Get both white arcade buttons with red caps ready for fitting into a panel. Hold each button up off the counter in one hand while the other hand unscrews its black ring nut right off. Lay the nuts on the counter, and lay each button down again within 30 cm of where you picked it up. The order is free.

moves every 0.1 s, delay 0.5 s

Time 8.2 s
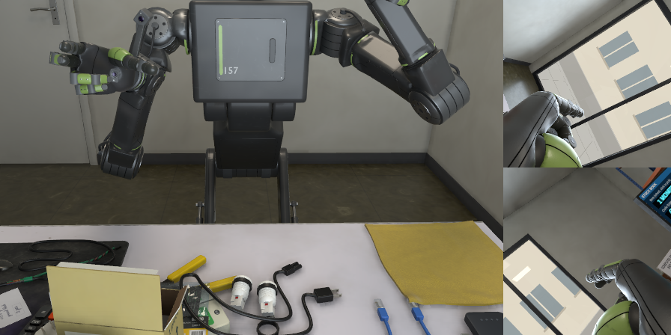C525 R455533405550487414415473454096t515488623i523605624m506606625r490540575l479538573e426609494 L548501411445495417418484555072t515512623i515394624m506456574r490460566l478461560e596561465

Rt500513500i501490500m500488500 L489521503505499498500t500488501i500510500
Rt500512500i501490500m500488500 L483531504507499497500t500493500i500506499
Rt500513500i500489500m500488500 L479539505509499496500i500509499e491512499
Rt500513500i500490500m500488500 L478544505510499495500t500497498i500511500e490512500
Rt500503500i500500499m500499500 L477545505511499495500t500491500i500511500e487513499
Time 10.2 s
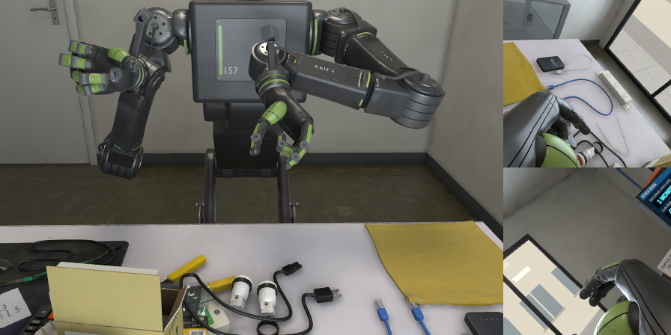C525 R455533405550487414415473454041t515519624i524575625m506575625r490540566l479539560e426608494 L511579417458555428410477536026t515482624i515424625m506456574r490460567l479461560e579563458

L495511502503500499500
hold
L500500501
hold
hold
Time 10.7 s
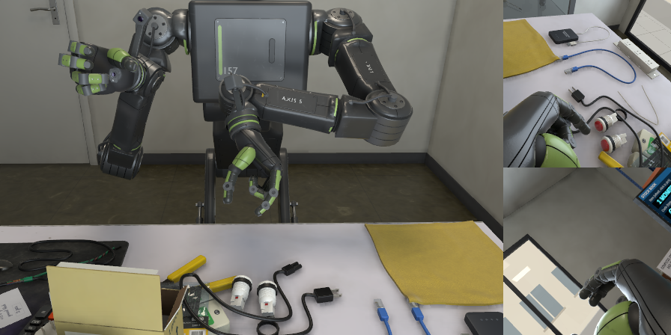C525 R455533405550487414415473454041t515519624i524575625m506575625r490540566l479539560e426609494 L501599418463569438407478530026t515482624i515424625m506456574r490460567l479461560e568571459

hold
R501499502 L501498501
R502498502 L502497502
hold
R502498502
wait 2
L501505496500498500500
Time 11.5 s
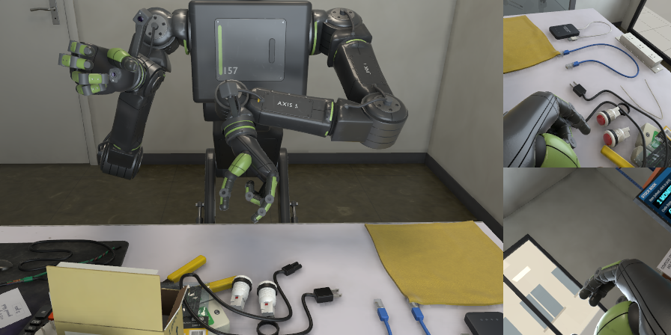C525 R455533405550487414415473454041t515519624i524575625m506575625r490540566l479539560e426609494 L500600418463569438407478531026t515482624i515424625m506456574r490460567l479461560e567572459

L502512491500496500500
L503521485500494500500
L504527479500492500500
L505530476500491500500e489517508
L504530477500491500500e486519510
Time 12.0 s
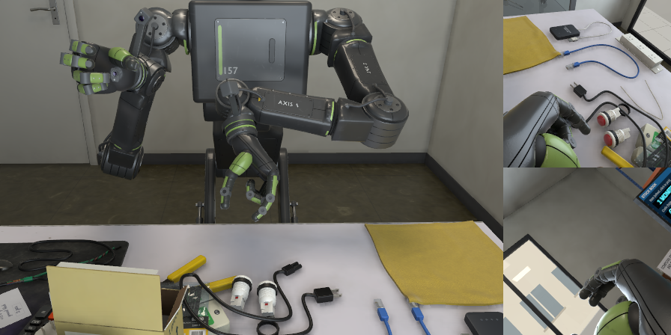C525 R455533406550487414415473454041t515518624i524575625m506575625r490540566l479539560e426609494 L501601418464569438407478530026t515482624i515424625m506456574r490460567l479461560e567572459

L501525480499494500500e486517509
L498518483499497501500e487514508
L497513488e489511507
L497508492500500500500e492507505
L499504496
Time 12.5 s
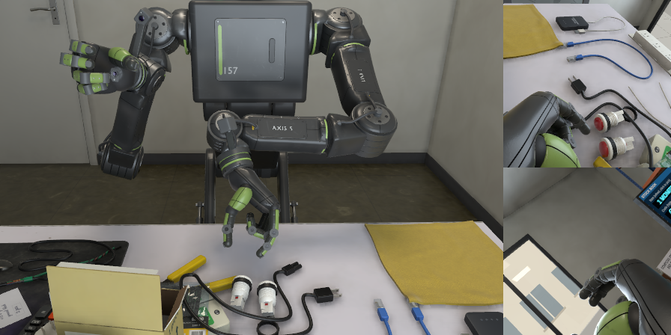C525 R455533405550487414415473454041t515518624i524575625m506575625r490540566l479539560e427609494 L503616406474570434404478515026t515482624i515424625m506456574r490460567l479461560e562580462

hold
R501498501
hold
hold
L501499501t500495500i500504500
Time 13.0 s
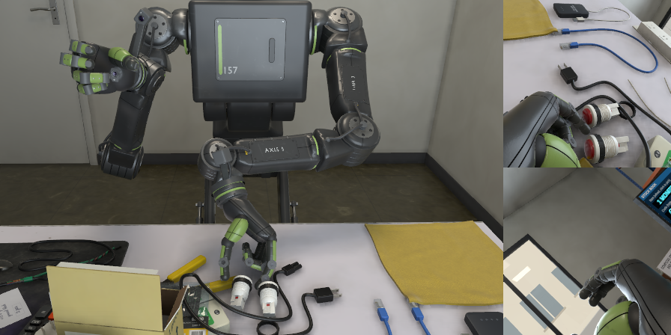C525 R455533405550487414415473454041t515518624i524575625m506575625r490540566l479539560e427609494 L501623400475570433403478513026t515482624i515424625m506456574r490460567l479461560e556585465

L502499501e500505503
Lt500495500i500504500
Lt500496500i500504500
Lt500496500
Lt500496500i500504500
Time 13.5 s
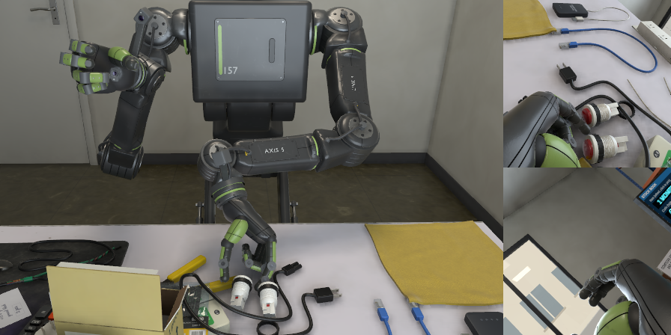C525 R455533405550487414415473454041t515518624i524575625m506575625r490540566l479539560e426609494 L502623400475570433403478513025t515481625i515425625m506456574r490460567l479461560e556585465

Lt500497499i500502499r500500499
Lt500492498i500507498m500500498r500500498l500499498
Lt501487496i501512497m500500497r500500497l500500497
Lt501487496i502513497m500500497r500500497l501500497
Lt501487497i502513497m500500497r500500497l501500497
Lm500500497r500500497
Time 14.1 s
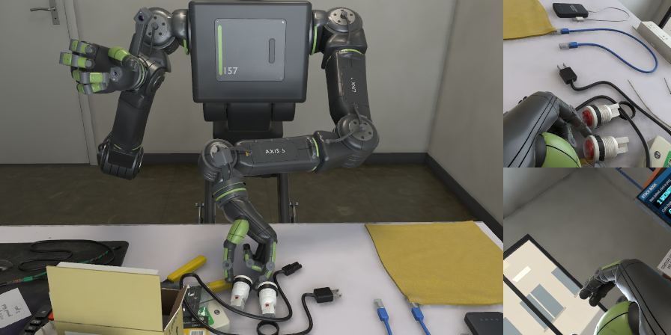C525 R455533405550487414415473454041t515518624i524575625m506575625r490540566l479539560e426609493 L502623400475570433403478513017t515475625i515430625m506456574r490460566l479461560e556586466

Lm500500497r500500497l500500498
Lm500500497r500500497l500500498
hold
Lm500500497r500499497l500499498
hold
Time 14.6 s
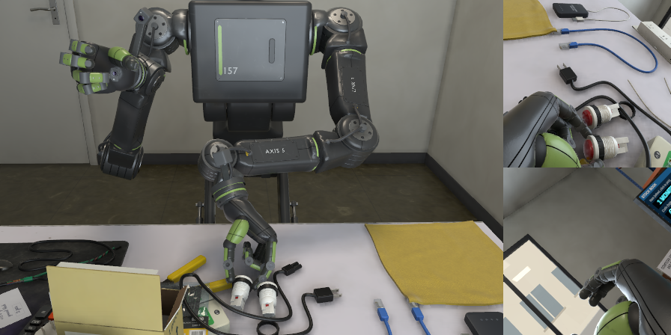C525 R455533405550487414415473454041t515518624i524575625m506575625r490540566l479539560e426609494 L502623400475570433403478513014t515473624i516431625m506456569r490460562l479461555e556586466

R501499501t500501500 L501498501t501484496i502516496m500499497
R502501502498498502500t500506500i500498500m500498500r500501499l500500499 L501492503t502477493i503522493r500499499l500499499e500504503
R504504502495495505500t500501500i500499500m501500500r500501500l500499500 L502485506t501480494i502520494e501506505
R505508503492491508500 L503475510t501488497i501512497r499499499l500499499
R507512504490488510500r500500501 L504468512499503501500t501491498i501510498r499499499
R510515505487484513500 L505468510497511503500t502489497i502511497r500498499
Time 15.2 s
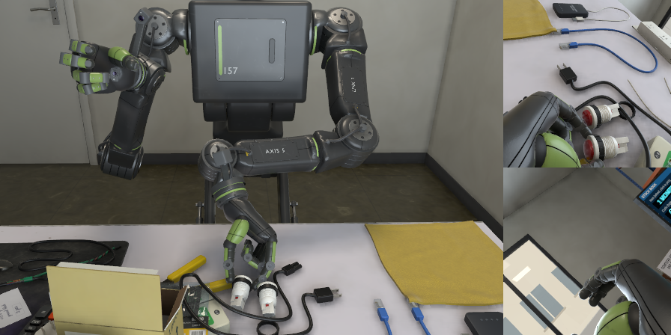C525 R455533405550487414415473454041t515519624i524575625m506575625r490540566l479539560e426609494 L502623400475570433403478513014t515473624i516431625m506456564r490459557l479460552e556586466

R512517505485482515500m499500500l500501500 L507471508496519505500t502486496i502514496
R513518505484481516500 L507472508495523507500t501484495i502517495r500499500e546493502
R513518505483481517500 L507473508495524507500t501481494i502518495e548491505
R512518505483480517500 L507473508495525506500t502479493i503521494e546490508
R512518506484480516500 L506473507495525507500t502476492i504523492e545489511
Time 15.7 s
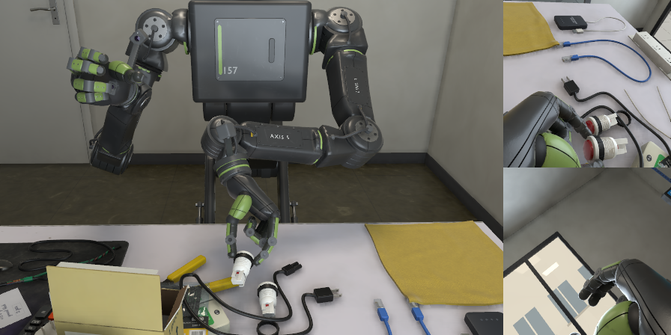C525 R459538407568484428431452446039t515520624i524574625m507575625r490540566l479538560e415608504 L503610404468568434405476521015t515473624i515431625m506455563r490458556l478458551e562586467

R513517506484480516500 L506473507495524507500t502477492e543487512
R514516505484480516500 L506473507495524507500e540485514
R514516505484481517500 L506473506495524507500e537483514
R514516505484481517500 L506473506494524507500e535481514
R515515505484481516500 L506473506495525507500
